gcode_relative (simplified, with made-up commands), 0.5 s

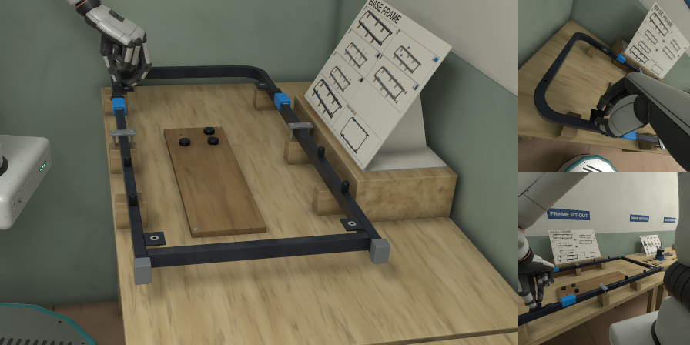R 308 434 118, -1 0 -100, 100 0 -1, 16, tips 21 49 176, 34 88 178, 9 84 177, -15 61 79, -31 59 72. Base. Camera 671 -1317 764, 0 89 -45, 100 3 6

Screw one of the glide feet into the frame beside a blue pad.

G91 G1 X-0.3 Y0.3 Z-2.9 A0.0 B-0.6 C-9.3 S1.1
M100 (thumb) 0.3 3.1 -1.2
M100 (index) -0.6 -3.4 -1.5
M100 (middle) 0.1 -1.5 -0.7
